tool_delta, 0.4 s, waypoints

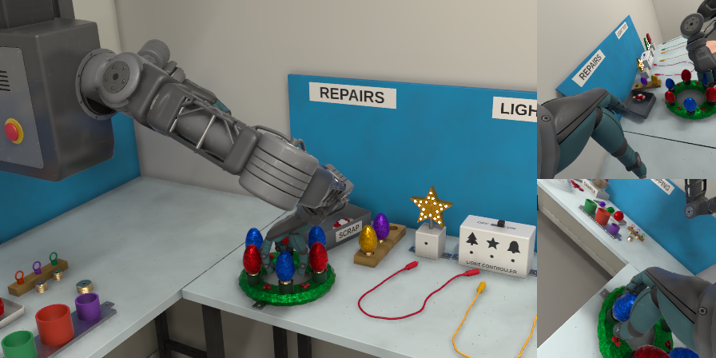R -4 711 1293, 1 100 0, -93 1 36, 53, tips 15 13 124, 24 80 125, 6 81 125, -10 40 66. L -190 483 1609, 2 100 -2, -99 2 -10, 96, tips 15 12 123, 21 -106 124, 4 -106 125, -13 -107 122. Camera 1610, -2 36 93, 100 6 0

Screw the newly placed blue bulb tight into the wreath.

R500501500499500416491t500505500i500495500m500495500r500500499 L500500500500500500500
